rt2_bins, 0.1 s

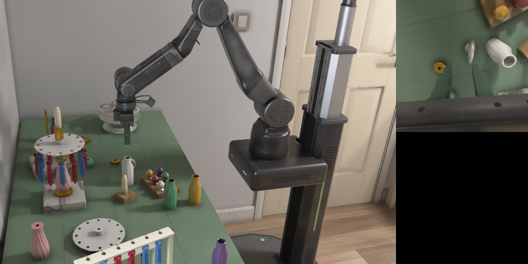R 573 -104 138, -2 0 -100, 13 99 -1, 30. Base. Camera 785 1353 867, -28 -86 -43, -96 29 6

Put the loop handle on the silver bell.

0 129 132 124 128 127 124 186 128 128 128
